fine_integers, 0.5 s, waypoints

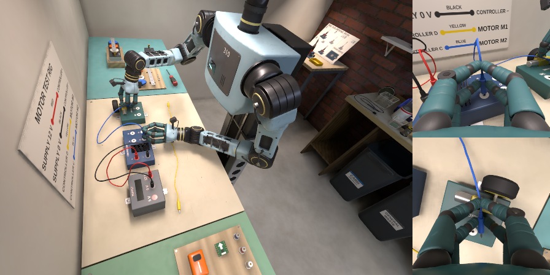R 430 -257 71, 29 10 -95, 33 -94 0, 0, tips 19 -5 130, 19 5 130, -19 10 131, -19 -11 131. L 372 -39 88, 97 -25 1, -25 -96 -9, 0, tips 18 5 130, 19 -6 131, -19 -7 131, -19 14 131. Base. Camera 422 521 703, -36 -57 -74, -92 35 18
42972,-25711,7145,-30147,-5127,-4659,0,1869,-516,12976,1857,513,13025,-1857,1041,13127,-1857,-1132,13118,37182,-3927,8822,20943,-3704,21517,0,1835,477,13006,1857,-582,13074,-1857,-700,13089,-1857,1398,13092,0,0,0

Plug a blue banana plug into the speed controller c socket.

41135,-25972,10092,-28729,-4631,-8087,0,1869,-616,12976,1857,413,12925,-1857,341,12927,-1857,-332,12918,37195,-3909,8710,20961,-3724,21511,0,1835,-661,12412,1857,1315,12027,-1857,1210,12030,-1857,-645,12142,-21,5,0
